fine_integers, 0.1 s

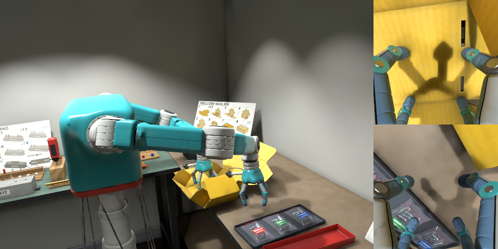R 523 -256 874, 1 -15 -99, 97 23 -3, 79, tips 0 -46 123, 47 0 123, 0 46 123, -46 0 123. L 425 30 834, 0 0 -100, -69 73 0, 94, tips 0 52 123, 54 0 122, 0 -55 123, -56 0 122. Base. Camera 27 -1158 1461, 26 93 -26, 95 -29 -8
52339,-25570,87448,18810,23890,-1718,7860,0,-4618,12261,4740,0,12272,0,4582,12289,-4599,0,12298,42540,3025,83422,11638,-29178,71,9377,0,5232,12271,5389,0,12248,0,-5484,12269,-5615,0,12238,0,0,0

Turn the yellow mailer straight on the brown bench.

49536,-27694,88639,18784,24410,-1130,6690,0,-4238,12272,3933,0,12293,0,3799,12291,-3863,0,12299,42535,3220,82889,11768,-29095,-7,7809,0,5094,12374,4752,0,12351,0,-4978,12337,-4928,0,12340,2,1,-4
